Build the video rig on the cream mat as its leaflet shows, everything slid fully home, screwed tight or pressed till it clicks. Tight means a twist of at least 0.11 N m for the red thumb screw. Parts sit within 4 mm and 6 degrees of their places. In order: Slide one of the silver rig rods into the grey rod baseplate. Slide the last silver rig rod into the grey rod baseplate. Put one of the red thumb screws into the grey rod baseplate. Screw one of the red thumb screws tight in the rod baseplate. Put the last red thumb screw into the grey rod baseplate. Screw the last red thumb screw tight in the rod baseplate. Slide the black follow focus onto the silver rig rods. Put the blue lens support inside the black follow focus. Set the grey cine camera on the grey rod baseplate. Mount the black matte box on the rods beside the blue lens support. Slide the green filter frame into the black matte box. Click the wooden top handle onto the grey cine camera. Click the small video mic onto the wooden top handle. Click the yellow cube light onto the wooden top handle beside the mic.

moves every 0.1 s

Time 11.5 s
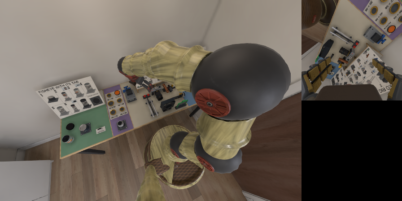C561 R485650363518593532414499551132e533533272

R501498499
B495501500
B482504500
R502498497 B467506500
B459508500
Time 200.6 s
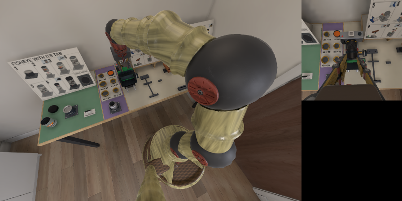C561 R457622380485593534592501539035e531533276

R501514500
R501508500
hold
R501500499
hold
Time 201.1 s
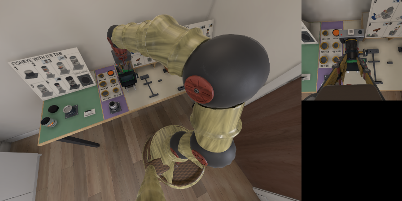C561 R457626380485593534592501539035e530533277

hold
hold
R501499500500500500512
hold
hold
hold
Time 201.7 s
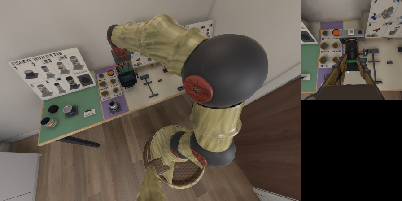C561 R457626380485593534592501539036e529533277

hold
R502498499
hold
hold
hold
hold
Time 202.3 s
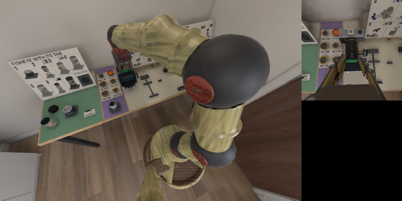C561 R457626380485593534592501539047e530533277

R503488496
R505477492500500500491
R511470491
R517474494501500501500
R529490505502500501500
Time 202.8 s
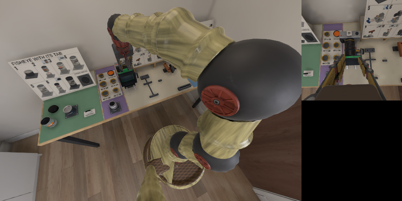C561 R462615378484592536592501539045e534532271

R539507516503500501500
R543516522503501501500
R543518522503501501500
R543517522504500501500
R544517521504500501500
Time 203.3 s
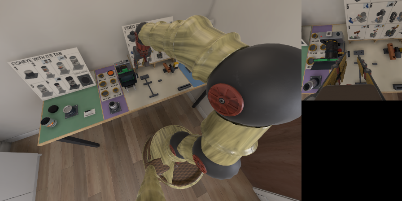C561 R483623388482590540592501539038e538532270

R544517521504500500500
R544518521504501500500
R544518522504501501500
R544518522504500501500
R544518522503500500500
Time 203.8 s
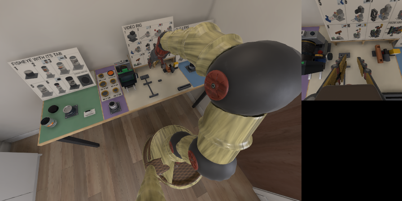C561 R508635402480587546592501539038e539534274

R543518521503501500500
R543518522504501501500
R544518521504500501500
R544518521504500500500
R542518521504501500500
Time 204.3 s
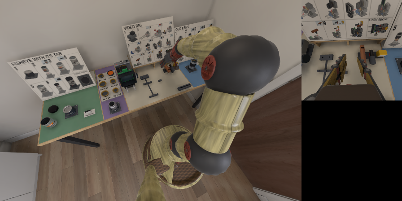C561 R529644412478584550592500539038e542538285

R536518521504501500500
R527518519
R513517514502500500500
R502514510
R498507505
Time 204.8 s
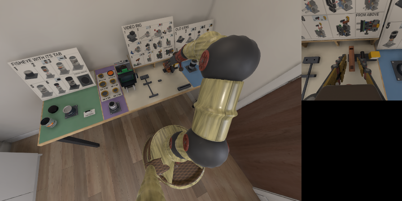C561 R541655422478582553592500539038e546544295

hold
hold
hold
hold
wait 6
R498498498
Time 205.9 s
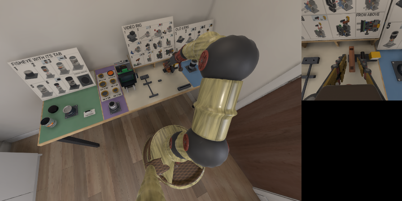C561 R540655422478581554592499539038e545544296

hold
hold
hold
R498507505500501500500
R496515510
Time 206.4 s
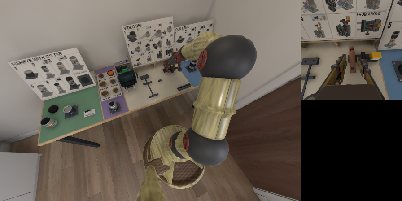C561 R539657424479582554592499538038e545544297

R495520513
R495520513
R496516510
R497510507
R498504503
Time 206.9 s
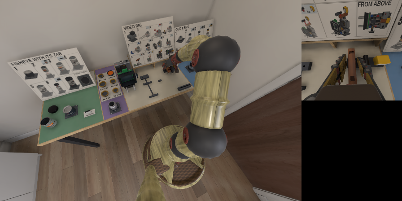C561 R537666429479582554593499538038e545549306

hold
hold
R500498498500500500462
hold
hold
hold
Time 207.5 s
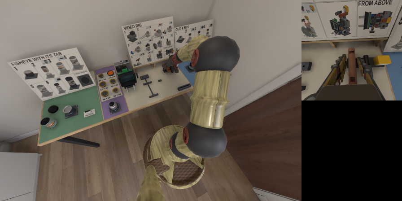C561 R537666429479582554592499538038e545550307

hold
hold
hold
hold
hold
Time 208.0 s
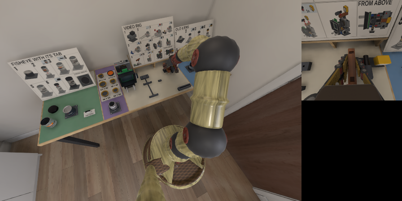C561 R537666429479582554592499538024e545550307

hold
hold
hold
R499489499
R498478499
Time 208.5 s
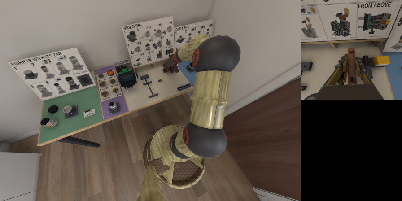C561 R537664429479582554592499538023e545549306

R490467497
R481462495
R473459493
R469458492
R468457492
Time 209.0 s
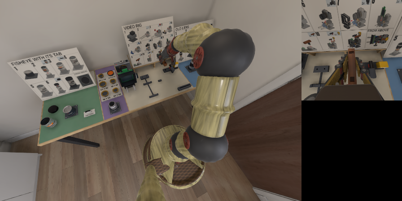C561 R525643427479581554593499538023e541541296

R468458492
R466459492
R464462491
R459471490
R454482489
